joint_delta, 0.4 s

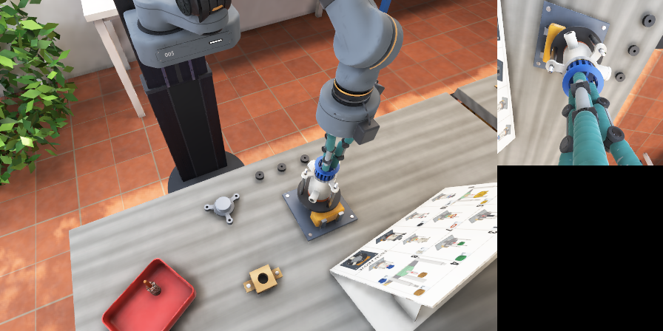R joints -32 14 42 87 -16 59 33, 593 212 1034, 0 -1 -100, -50 -86 1, 8. Torso joints 884. Base. Camera 894 -88 1581, -55 20 -81, 39 92 -4

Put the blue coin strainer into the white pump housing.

R495505527513514452514492 B500500500
